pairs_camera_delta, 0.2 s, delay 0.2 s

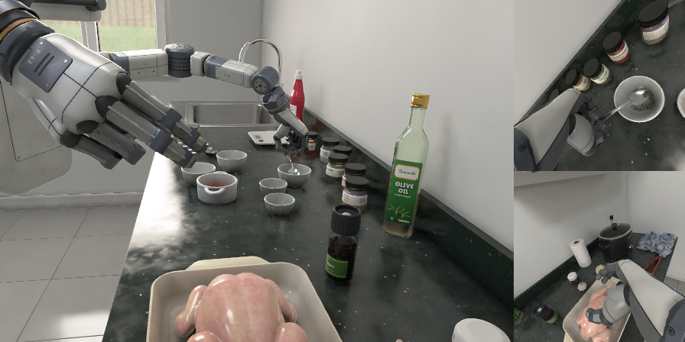R -82 -31 375, 62 50 61, 52 32 -79, 59, tips 14 10 124, 24 83 126, 7 83 125, -10 40 66, -21 39 59. L 88 -41 1088, -19 90 40, -98 -14 -15, 0, tips 18 -38 106, 19 -56 107, 6 -44 67, -10 -42 59, -22 -41 54. Camera 388, 3 -94 -35

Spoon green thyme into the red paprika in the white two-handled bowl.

R: position x=+0 y=+0 z=+0 grip=-1 thumb thumb_x=+0 thumb_y=+0 thumb_z=+0 index index_x=+0 index_y=+0 index_z=+0 middle middle_x=+0 middle_y=+1 middle_z=+0 ring ring_x=+0 ring_y=+0 ring_z=+0 little little_x=+1 little_y=+0 little_z=+0 | L: position x=+0 y=-2 z=+1 rotation rx=-0.5 ry=+0.0 rz=+0.0 thumb thumb_x=+0 thumb_y=-4 thumb_z=-2 index index_x=+0 index_y=+3 index_z=-1 middle middle_x=+0 middle_y=+0 middle_z=+0 little little_x=+0 little_y=+0 little_z=+0
